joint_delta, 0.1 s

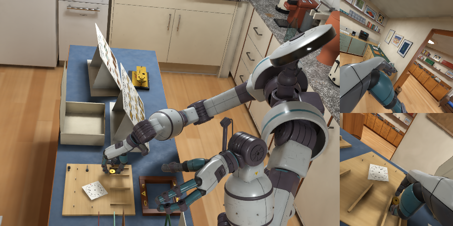R joints 47 22 -53 102 15 -76 44, 681 28 32, 4 1 -100, 98 21 4, 17, tips 22 32 153, 23 85 155, 9 54 93. L joints 29 52 42 135 25 -104 91, 470 636 609, 90 3 -44, -2 -99 -11, 119, tips 21 14 152, 30 -130 154, 6 -130 154. Torso joints 552. Base. Camera 520 1418 1396, -3 -81 -58, -99 -7 15

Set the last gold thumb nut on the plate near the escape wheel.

R500500500500500500500497t499503500i501496500m500500500 B500500500
